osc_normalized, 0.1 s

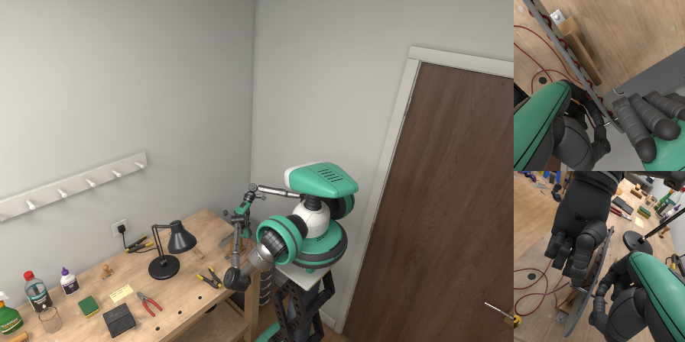R 458 -39 154, -17 9 -98, 1 100 9, 0, tips 18 38 106, 19 50 107, 7 44 65, -10 40 58, -21 39 53. L 419 -47 157, 18 -92 -36, -5 -37 93, 0, tips 18 -38 106, 20 -52 109, 7 -44 64, -10 -43 57, -22 -41 52. Base. Camera -566 968 1406, 58 -62 -52, -72 -70 3

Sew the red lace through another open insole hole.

[0.000, 0.000, 0.000, 0.000, 0.000, 0.000, 1.00, 0.000, 0.000, 0.000, 0.000, 0.000, 0.000, 0.000, 0.000, 0.000, 0.000, 0.000, 0.000, 0.000, 0.000, 0.000, 0.000, 0.000, 0.000, 0.000, 0.000, 0.000, 0.90, -0.003, 0.030, 0.012, -0.005, -0.034, 0.007, 0.000, -0.002, 0.019, 0.000, 0.008, 0.003, 0.000, -0.006, 0.022, 0.000, 0.000, 0.000]
